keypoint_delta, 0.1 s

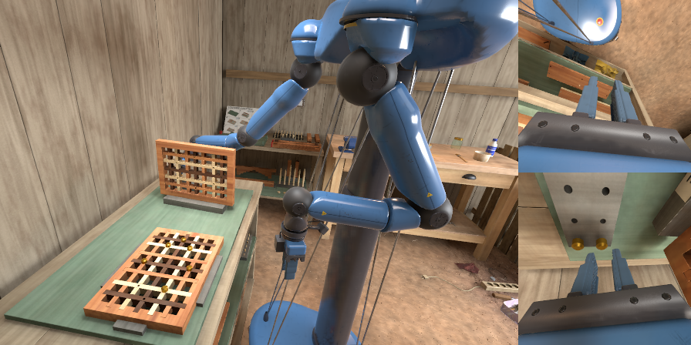R -406 570 1252, -50 87 -5, 10 1 -99, 25. L 114 530 561, 0 100 0, 11 0 -99, 24. Base. Camera 1472, 2 38 92, 100 -6 0

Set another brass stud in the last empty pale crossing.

R501513501499501499499501499 L500500500 B500500500
